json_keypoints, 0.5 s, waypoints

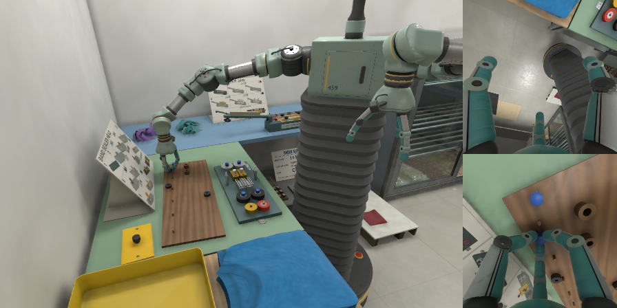R 301 -725 32, 0 0 -100, 26 96 0, 13, tips 0 -14 146, 13 7 146, -13 7 147. L 436 122 360, 0 0 -100, 0 -100 0, 142, tips 0 82 147, 71 -41 147, -71 -41 147. Base. Camera 1192 28 674, -80 -38 -46, -41 91 -4
{"right": {"points": [301.7, -725.3, 152.4, 296.9, -740.4, 32.3, 305.5, -709.1, 32.4], "thumb": [0.0, -13.5, 146.0], "index": [12.5, 6.9, 145.8], "middle": [-12.9, 7.5, 146.6]}, "left": {"points": [435.9, 121.5, 479.9, 435.7, 40.7, 359.8, 435.6, 202.8, 360.1], "thumb": [0.0, 82.0, 146.6], "index": [71.1, -41.1, 146.5], "middle": [-71.1, -41.0, 146.5]}, "base": [0.0, 0.0, 0.000]}

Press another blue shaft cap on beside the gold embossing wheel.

{"right": {"points": [353.9, -551.4, 193.3, 352.6, -561.3, 73.2, 354.4, -541.0, 73.3], "thumb": [0.0, -2.9, 141.1], "index": [0.4, -0.3, 138.5], "middle": [1.3, -1.0, 138.4]}, "left": {"points": [435.8, 121.8, 480.0, 435.6, 40.9, 360.0, 435.4, 203.0, 360.1]}, "base": [-0.2, -0.1, 0.000]}
